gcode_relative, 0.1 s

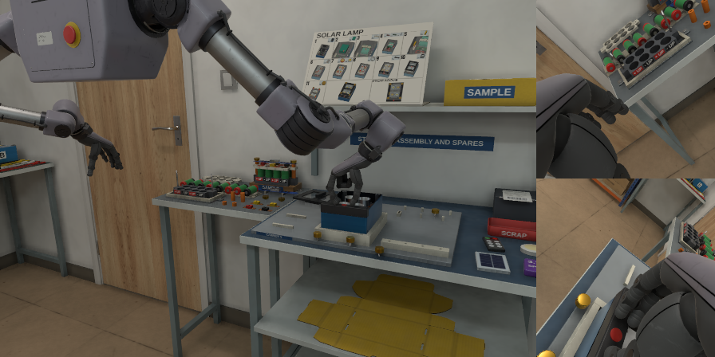R 402 -442 126, 0 0 -100, -1 100 0, 29, tips 15 26 124, 23 70 125, 5 70 125, -11 40 66, -27 38 59. L 275 359 178, 0 0 -100, -100 0 0, 96, tips 15 12 123, 26 -105 124, 5 -106 125, -16 -106 122, -40 -102 103. Base. Camera -630 -778 451, 85 47 -23, 48 -88 -3

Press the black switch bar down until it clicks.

T1 G91 G1 X0.0 Y0.3 Z-1.5 A0.0 B0.0 C0.0 S15.5
T1 M100 (thumb) 0.7 6.3 -1.9
T1 M100 (index) -0.5 -3.2 -1.0
T1 M100 (middle) 0.0 -3.1 -1.5
T1 M100 (ring) 0.0 0.0 -1.6
T1 M100 (little) 0.0 0.0 -1.0
